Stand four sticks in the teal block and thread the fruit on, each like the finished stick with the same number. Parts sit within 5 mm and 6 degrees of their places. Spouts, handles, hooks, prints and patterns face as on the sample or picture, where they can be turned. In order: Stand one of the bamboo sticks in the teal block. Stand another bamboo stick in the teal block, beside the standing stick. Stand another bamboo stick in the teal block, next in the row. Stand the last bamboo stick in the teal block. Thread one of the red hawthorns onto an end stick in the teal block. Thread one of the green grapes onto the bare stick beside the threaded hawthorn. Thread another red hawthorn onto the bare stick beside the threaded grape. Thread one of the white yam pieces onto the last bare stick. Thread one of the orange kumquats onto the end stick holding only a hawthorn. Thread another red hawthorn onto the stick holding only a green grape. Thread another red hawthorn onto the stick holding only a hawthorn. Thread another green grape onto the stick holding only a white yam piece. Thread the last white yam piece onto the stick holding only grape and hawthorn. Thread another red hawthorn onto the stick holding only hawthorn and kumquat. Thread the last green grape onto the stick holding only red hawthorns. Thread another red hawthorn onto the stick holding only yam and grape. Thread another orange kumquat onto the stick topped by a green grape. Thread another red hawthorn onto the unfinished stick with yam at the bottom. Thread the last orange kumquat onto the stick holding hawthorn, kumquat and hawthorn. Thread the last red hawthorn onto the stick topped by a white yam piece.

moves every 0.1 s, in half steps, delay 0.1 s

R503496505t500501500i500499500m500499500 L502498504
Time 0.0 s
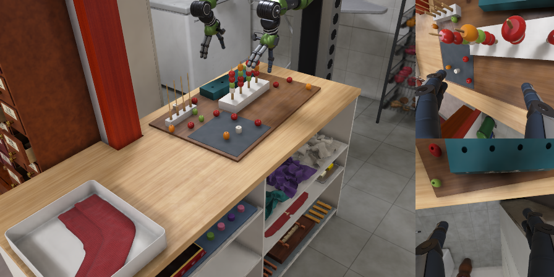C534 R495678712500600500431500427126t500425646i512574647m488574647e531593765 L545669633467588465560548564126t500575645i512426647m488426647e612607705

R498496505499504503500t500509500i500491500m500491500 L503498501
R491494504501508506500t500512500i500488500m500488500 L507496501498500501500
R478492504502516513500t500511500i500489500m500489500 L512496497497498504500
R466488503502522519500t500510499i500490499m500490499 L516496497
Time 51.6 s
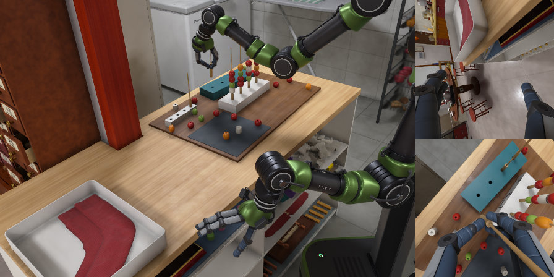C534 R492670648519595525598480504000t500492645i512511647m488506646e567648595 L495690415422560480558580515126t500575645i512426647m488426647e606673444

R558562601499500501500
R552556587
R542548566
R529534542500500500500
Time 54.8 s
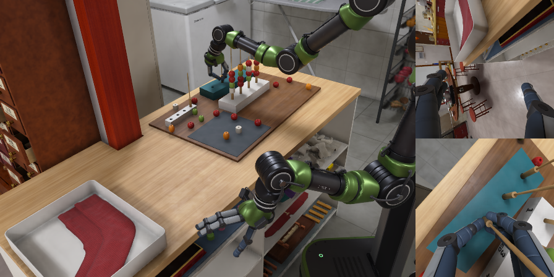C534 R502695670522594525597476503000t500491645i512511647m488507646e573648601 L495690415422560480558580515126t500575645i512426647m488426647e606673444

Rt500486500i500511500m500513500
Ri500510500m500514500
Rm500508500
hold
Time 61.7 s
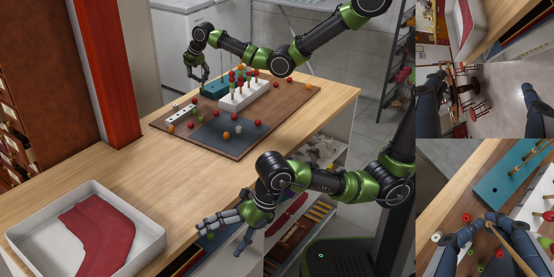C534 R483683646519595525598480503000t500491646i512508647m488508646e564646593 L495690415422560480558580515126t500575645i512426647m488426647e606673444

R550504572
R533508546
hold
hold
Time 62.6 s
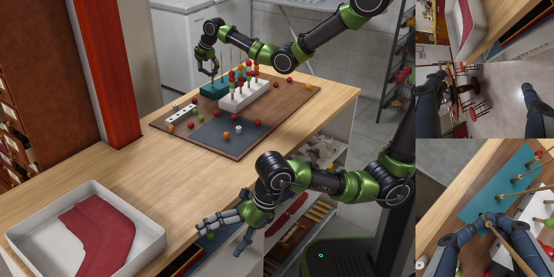C534 R491684659519595524598480504000t500491646i512508647m488508646e567646598 L495690415422560480558580515126t500575645i512426647m488426647e606673444

R497508500
R500510497
R503510497500500500500
R503512497
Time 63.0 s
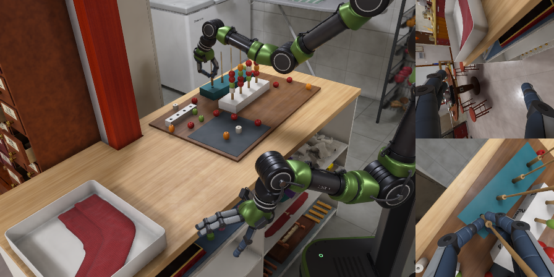C534 R490686659520595524598479503000t500491646i512508647m488508646e567646598 L495690415422560480558580515126t500575645i512426647m488426647e606673444

R501512499
R501514499
R501518499
R503522497
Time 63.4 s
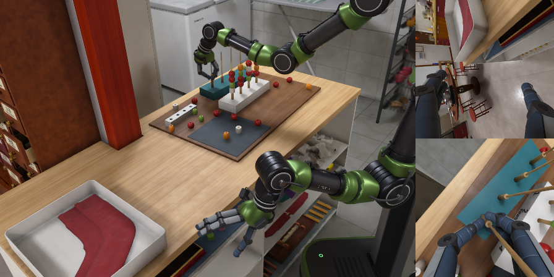C534 R490689659520595524598479503000t500491646i512508647m488508646e567646598 L495690415422560480558580515126t500575645i512426647m488426647e606673444

R503526497
R501528499
R501524499
R501518499
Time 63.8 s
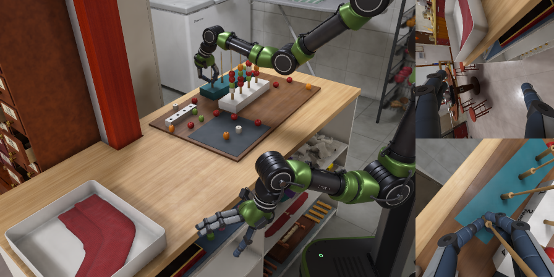C534 R490693659520595524598479503000t500491646i512508647m488508646e568646597 L495690415422560480558580515126t500575645i512426647m488426647e606673444

hold
R503504497
hold
hold
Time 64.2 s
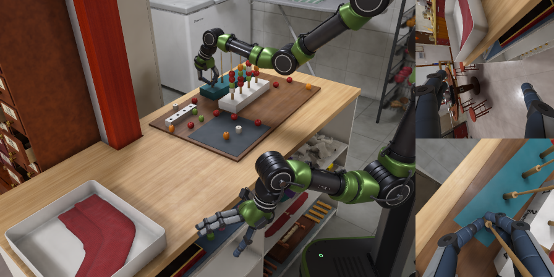C534 R490695659520595524598479503000t500491646i512508647m488508646e568647597 L495690415422560480558580515126t500575645i512426647m488426647e606673444

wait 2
Rt500498499i500502500m500504500
Rt500487500i500513500m500513500
Rt500485500i500516500m500517500
Rt500482500i500518499m500517500
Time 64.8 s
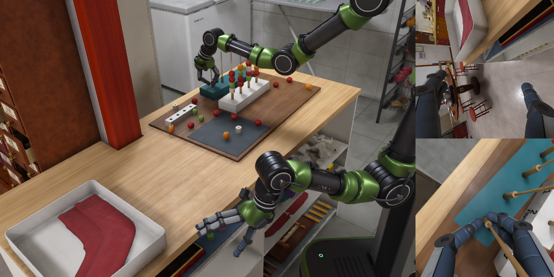C534 R490695659520595524598479503018t500482646i512517647m488517646e568647597 L495690415422560480558580515126t500575645i512426647m488426647e606673444

Ri500511500
hold
hold
R503496497
R503492483
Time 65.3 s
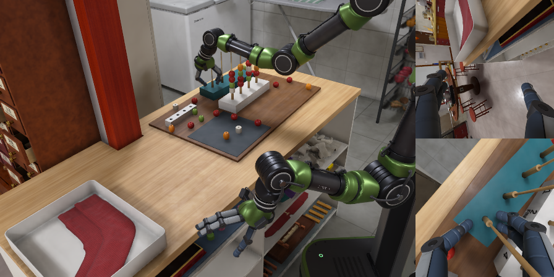C534 R490695659520595524598479503040t500470645i512528647m488528646e568647597 L495690415422560480558580515126t500575645i512426647m488426647e606673444

R504486467
R508482457
R515474459
R534460474500498500500
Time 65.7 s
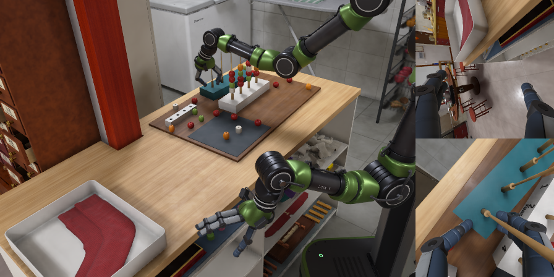C534 R491693653519595524598479503041t500470645i512528647m488528646e569650594 L495690415422560480558580515126t500575645i512426647m488426647e606673444

R554446494501494501500
R577428516503490503500
R592418531504488504500
R599412541506484503500
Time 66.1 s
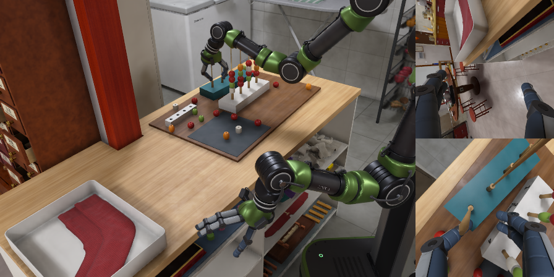C534 R500685654517595526598480507041t500470645i512528647m488528646e574654593 L495690415422560480558580515126t500575645i512426647m488426647e606673444

R598410548506482503500
R593410557507482504500
R591412564507482504500
R597422567509480503500
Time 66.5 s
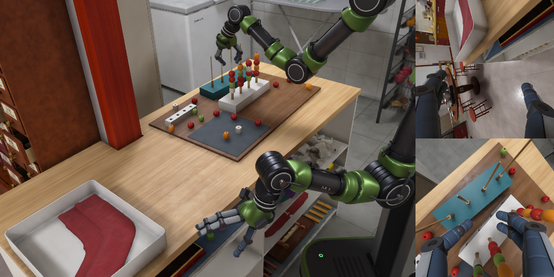C534 R517668663511594532597483517041t500470645i512528647m488528646e582656598 L495690415422560480558580515126t500575645i512426647m488426647e606673444

R605436567509480503500
R618458559510480504500
R626478551509480506500
R633500541509480506500
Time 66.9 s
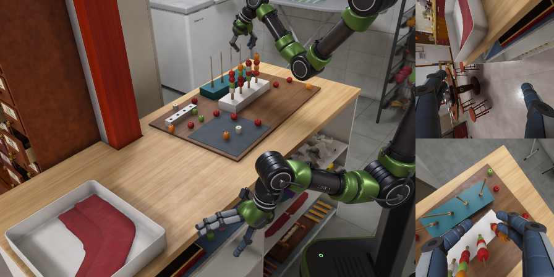C534 R532660673505593537595484526041t500470645i512528647m488528646e588657602 L495690416422560480558580515126t500575645i512426647m488426647e606673444

R636516532509480506500
R635534525509480506500
R632548520510480504500
R625564513510480504500
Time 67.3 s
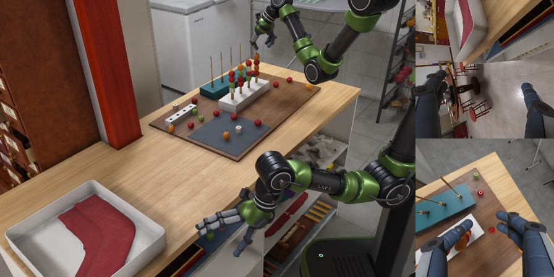C534 R557664680496590542591486538041t500470645i512528647m488528646e604663600 L495690416422560480558580515126t500575645i512426647m488426647e606673444

R615578506510482504500
R603592500509484506500
R593602493509484506500
R583606489507486504500
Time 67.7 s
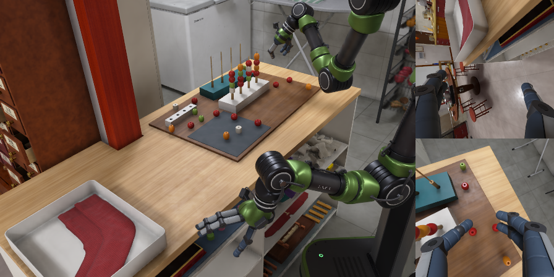C534 R575679681489588546587486547041t500470645i512528647m488528646e615669590 L495690415422560480558580515126t500575645i512426647m488426647e606673444

R573604488507488504500
R558588489506490503500
R542568491
R525540494
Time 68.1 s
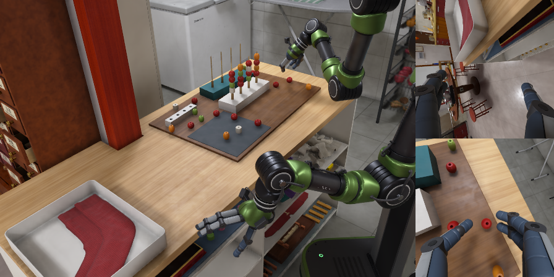C534 R585693679484586548585487552041t500470645i512528647m488528646e620672582 L495690415422560480558580515126t500575645i512426647m488426647e606673444

hold
hold
hold
hold
R501512501t500501500i500499500
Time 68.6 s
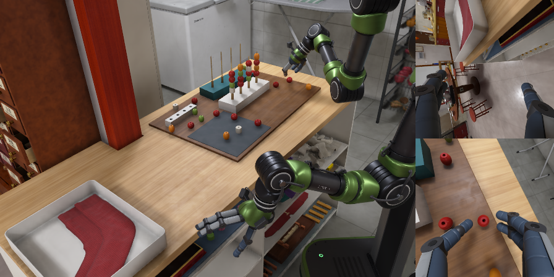C534 R587697679484586549584486552041t500470645i512528647m488528646e621673579 L495690415422560480558580515126t500575645i512426647m488426647e606673444

R501524501t500504499i500496499m500497500
R501538501t500501500i500499500m500500501
R501542501t500504500i500497500m500497500
R500538500t500501500i500499500m500498500
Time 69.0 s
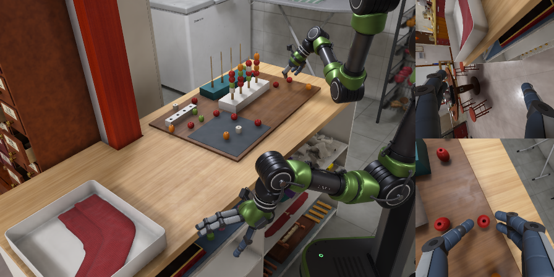C534 R587702679484586548584486552037t500473645i512526646m488527647e621673578 L495690415422560480558580515126t500575645i512426647m488426647e606673444

R501528499t500502500i500498500
R501516499t500499500i500501500m500499500
Rt500500501i500500501
Ri500500501
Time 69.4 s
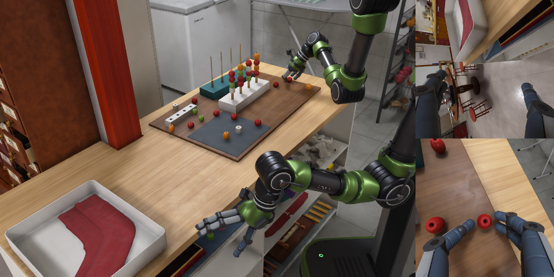C534 R587706679484586549584486552034t500474645i512525646m488525647e621673578 L495690415422560480558580515126t500575645i512426647m488426647e606673444

Ri500499500
hold
Ri500500499
Rt500506500i500494500m500495500
Ri500495500
Rt500506499i500495500m500495500
Rt500506500i500495500m500495500
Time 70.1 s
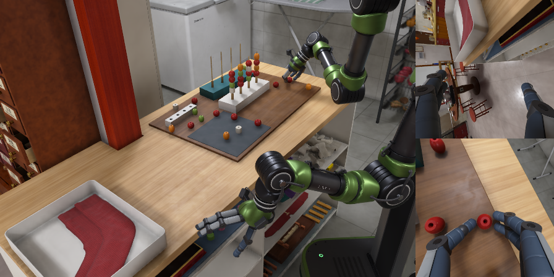C534 R587706679484586549584486552025t500479646i512520647m488522647e621673578 L495690415422560480558580515126t500575645i512426647m488426647e606673444

Rt500506500i500495500m500495500
Rt500501500i500495500m500495500
Rt500503498i500498499m500498499
Rt500506497i500496498m500496498
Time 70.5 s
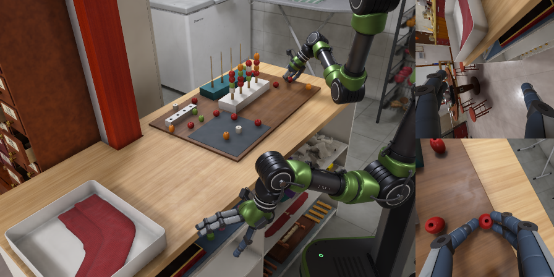C534 R587706679484586549584486552020t500481646i512518647m488519647e621673578 L495690415422560480558580515126t500575645i512426647m488426647e606673444

Rt500508497i500496498m500496498
Ri500495498m500495498
R501492499
R501480499
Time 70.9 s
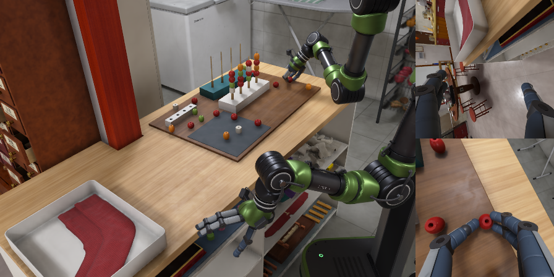C534 R587706679484586549584486552018t500482645i512517646m488518646e621673578 L495690415422560480558580515126t500575645i512426647m488426647e606673444

R494466503501498501500
R479456510
R458446520500494500500
R435436529500492500500
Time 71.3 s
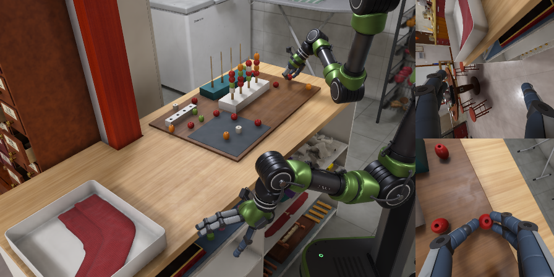C534 R585701680483586549584486553018t500482645i512517646m488518646e620672581 L495690415422560480558580515126t500575645i512426647m488426647e606673444

R420428536500490500500
R410424541500490500500
R409420542500488500500
R409416542500486500500
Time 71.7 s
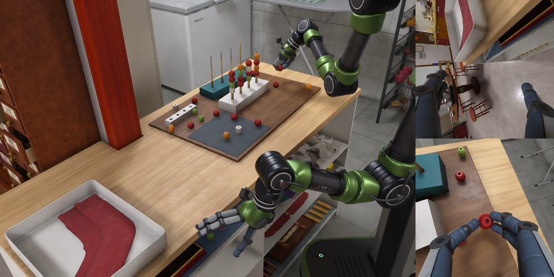C534 R571690687481586548581486557018t500482645i512517646m488518646e614668593 L495690416422560480558580515126t500575645i512426647m488426647e606673444

R409414542501486501500
R411412542501486501500
R413410541501486501500
R414406539500486500500
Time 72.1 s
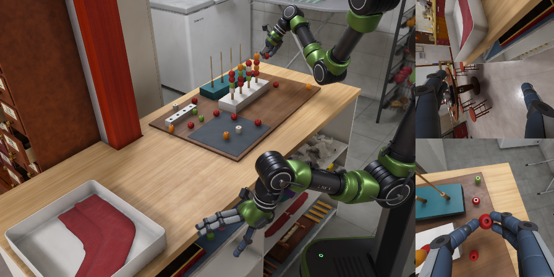C534 R556676694477586546576486563018t500482645i512517646m488518646e606660607 L495690416422560480558580515126t500575645i512426647m488426647e606673444

R413408535500486500500
R410410529500488500500
R407420518501488501500
R405434503501490501500
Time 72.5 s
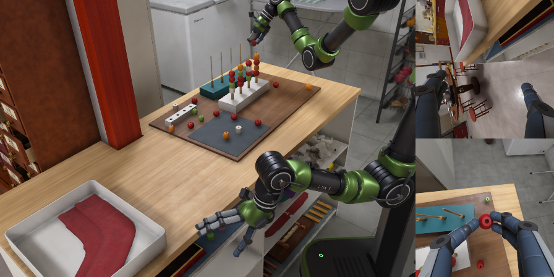C534 R542663699475586544571486569018t500482645i512517646m488518646e599652616 L495690416422560480558580515126t500575645i512426647m488426647e606673444

R412452490501492501500
R428468482
R452480484
R474488489
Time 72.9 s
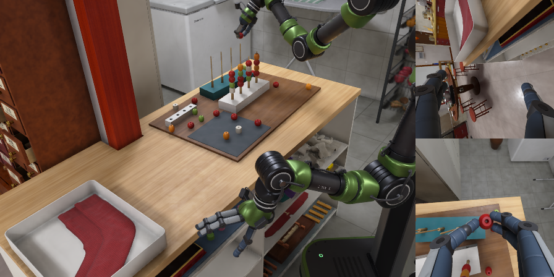C534 R526654699472586543568486572018t500482645i512517646m488518646e590644620 L495690415422560480558580515126t500575645i512426647m488426647e606673444

hold
hold
hold
R507500490
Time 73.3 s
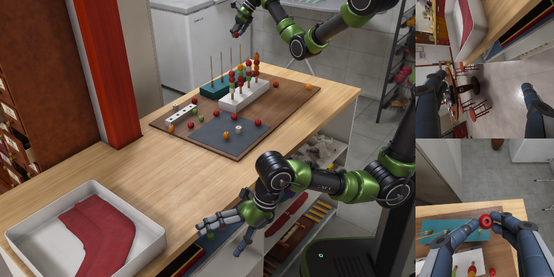C534 R524653698472586544568486572018t500482645i512517646m488518646e589643620 L495690416422560480558580515126t500575645i512426647m488426647e606673444

R513500481
R519504471
R522504466
R521510467
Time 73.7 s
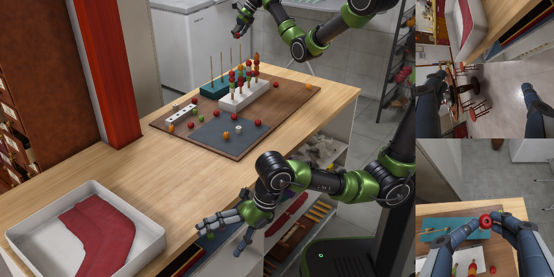C534 R526654695472585544568486572018t500482645i512517646m488518646e590647618 L495690416422560480558580515126t500575645i512426647m488426647e606673444

R517512474
R511514483
R506516491
R504516496
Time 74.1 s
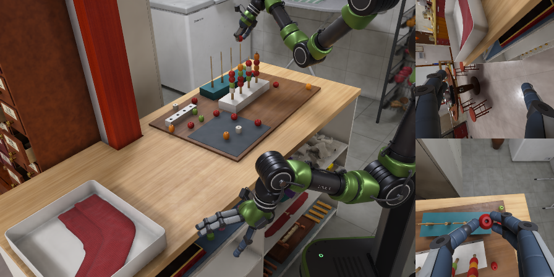C534 R528656692472585544568486572018t500482645i512517646m488518646e592650615 L495690416422560480558580515126t500575645i512426647m488426647e606673444

R501518499
R501520499
R503524497
R503532497
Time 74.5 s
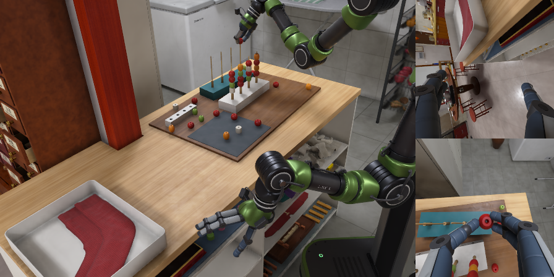C534 R528659692472585544568486572018t500483645i512517646m488518646e592651614 L495690415422560480558580515126t500575645i512426647m488426647e606673444

R503544497
R501558499
R501572499
R501574501t500504499i500491497
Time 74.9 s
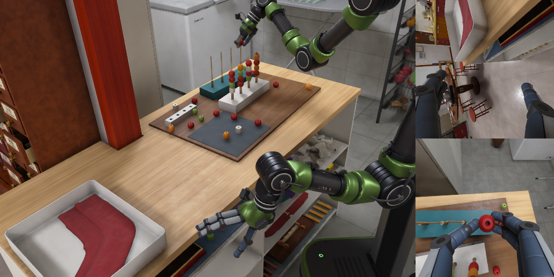C534 R528665691472585544568486572013t500486644i512517646m488516645e593652612 L495690415422560480558580515126t500575645i512426647m488426647e606673444

R503572500t500503499i500496499m500498500
R504574496
R504574496t500500502i500500502m500499502
R503564497m500499502
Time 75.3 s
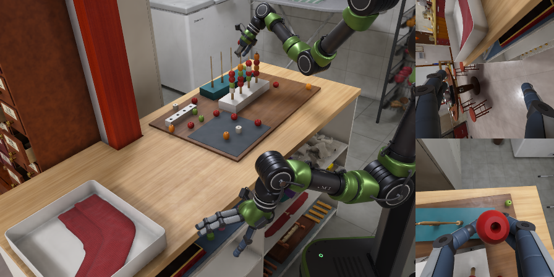C534 R528680692472586543568486572006t500489643i512512645m488513645e596656608 L495690415422560480558580515126t500575645i512426647m488426647e606673444

R501540499t500500502i500499502m500498501
R501518499t500503501i500497501m500495500
Rt500504500i500496500m500495500
Rt500504500i500495500m500495500
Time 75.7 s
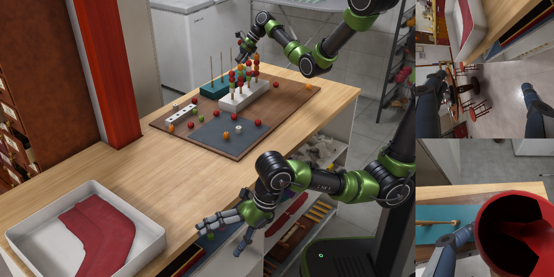C534 R528685692472586544568486572002t500491645i512510647m488510647e596657607 L495690416422560480558580515126t500575645i512426647m488426647e606673444

Rt500495500i500503500m500503500
Rt500486500i500513500m500513500
Rt500479500i500518500m500519500
Ri500517500m500517500
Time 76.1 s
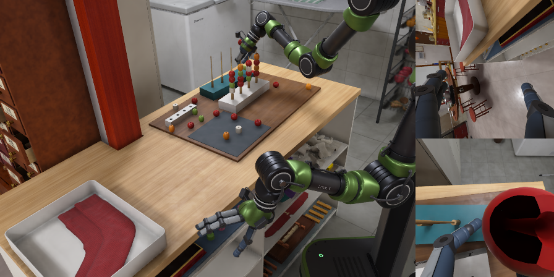C534 R528685692472585544568486572014t500483645i512515647m488515647e596657607 L495690415422560480558580515126t500575645i512426647m488426647e606673444

Rm500510500
Ri500505500
R503496497
R504486496
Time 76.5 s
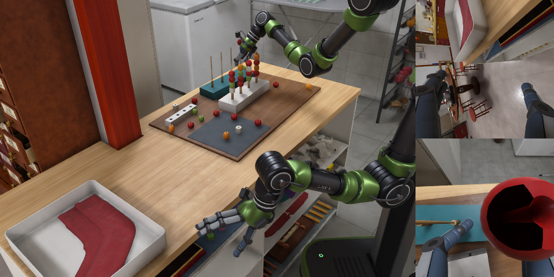C534 R528685692472585544568486572040t500471645i512528647m488528647e596657607 L495690416422560480558580515126t500575645i512426647m488426647e606673444

R508474494
R508460494
R508450494
R506438497
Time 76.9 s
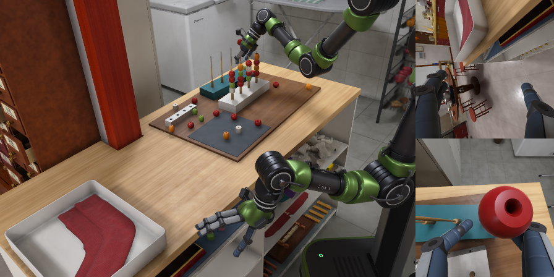C534 R528681691472585544568486572040t500470645i512528647m488528647e596657607 L495690416422560480558580515126t500575645i512426647m488426647e606673444

R504428499
R503412500
R503400500
R503404500
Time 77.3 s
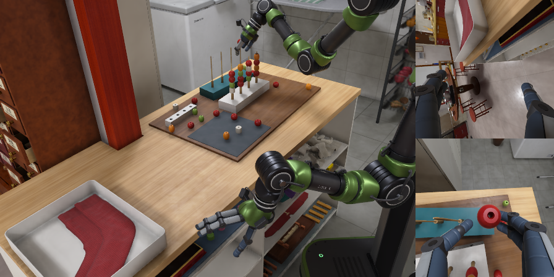C534 R529667691472585544568486572040t500470645i512528647m488528647e594654611 L495690416422560480558580515126t500575645i512426647m488426647e606673444

R501418501
R499440501
R497456503
R497474503
